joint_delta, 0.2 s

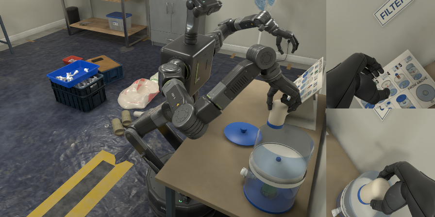R joints 90 50 -45 101 -100 98 -159, 495 -240 409, -1 0 -100, 91 41 -1, 45, tips 15 15 125, 23 75 126, 6 76 125, -10 43 56, -22 42 51. L joints 110 98 -78 130 -105 64 -144, 412 390 376, 35 -1 -94, -94 0 -35, 38, tips 15 -21 124, 21 -73 125, 4 -74 125, -12 -73 122, -28 -76 109. Torso joints 249. Base. Camera 558 -1103 940, -45 70 -56, 85 52 -3

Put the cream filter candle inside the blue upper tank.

R502489477441442484503485t502526494i498487498m500486496r500500500l500500500 L500500500500500500500499t500500500i500501500m500500500r500500500l500500500 B500500500
